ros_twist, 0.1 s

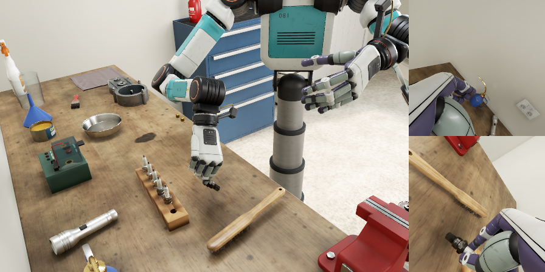R 517 -215 91, 7 -35 -93, 87 49 -11, 0, tips 25 35 125, 21 56 121, 6 30 89, -8 25 78, -18 28 74. L 519 19 368, -6 -97 -23, -98 2 19, 93, tips 15 10 122, 21 -103 119, 4 -105 123, -13 -106 119, -28 -101 98. Camera 1174 -21 621, -83 -23 -51, -22 97 -7

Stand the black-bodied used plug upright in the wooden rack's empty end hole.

right_twist: {linear: {x: 0.116, y: -0.068, z: 0.049}, angular: {x: -0.92, y: -0.33, z: 0.02}}
right_gripper: {position: 0.000}
right_thumb: {thumb_x: 0.000, thumb_y: 0.000, thumb_z: 0.000}
right_index: {index_x: 0.000, index_y: 0.000, index_z: 0.000}
right_middle: {middle_x: 0.000, middle_y: 0.000, middle_z: 0.000}
right_ring: {ring_x: 0.000, ring_y: 0.000, ring_z: 0.000}
right_little: {little_x: 0.000, little_y: 0.000, little_z: 0.000}
left_twist: {linear: {x: 0.004, y: 0.000, z: -0.002}, angular: {x: 0.00, y: 0.00, z: 0.00}}
left_gripper: {position: 0.093}
left_thumb: {thumb_x: 0.000, thumb_y: 0.000, thumb_z: 0.000}
left_index: {index_x: 0.000, index_y: 0.000, index_z: 0.000}
left_middle: {middle_x: 0.000, middle_y: 0.000, middle_z: 0.000}
left_ring: {ring_x: 0.000, ring_y: 0.000, ring_z: 0.000}
left_little: {little_x: 0.000, little_y: 0.000, little_z: 0.000}
